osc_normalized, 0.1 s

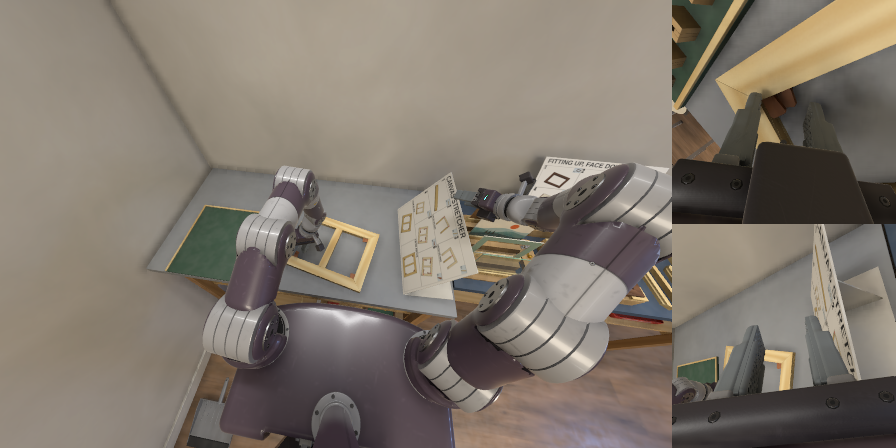R 525 -316 347, 69 39 -62, 4 -87 -50, 40. L 423 236 30, -25 35 -90, 52 -74 -43, 42. Base. Camera 14 10 882, 55 9 -83, 15 -99 0

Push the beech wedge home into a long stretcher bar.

[0.000, 0.000, 0.000, 0.000, 0.000, 0.000, 0.15, 0.000, 0.000, 0.000, 0.000, 0.000, 0.000, 0.10, 0.000, 0.000, 0.000]
